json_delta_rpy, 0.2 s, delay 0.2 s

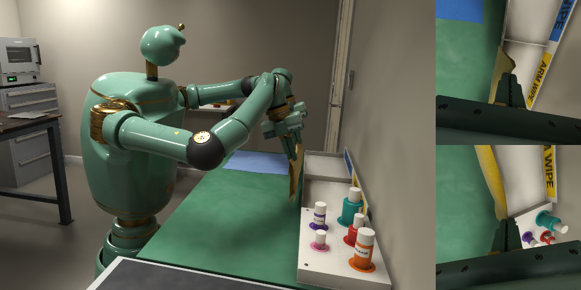R 589 -95 1023, 35 -2 -94, 93 -5 35, 2. L 597 99 1022, 36 -1 -93, 93 -5 36, 2. Base. Camera 616 -1005 1316, -25 93 -28, 96 27 1

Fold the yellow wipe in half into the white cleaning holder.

{"right": {"position": {"x": 44.8, "y": -0.5, "z": -1.0}, "rotation": {"roll": -0.8, "pitch": -5.3, "yaw": 0.6}, "grip": 0.00}, "left": {"position": {"x": 43.3, "y": -0.9, "z": -1.5}, "rotation": {"roll": -0.2, "pitch": -5.2, "yaw": 0.4}, "grip": 0.00}}
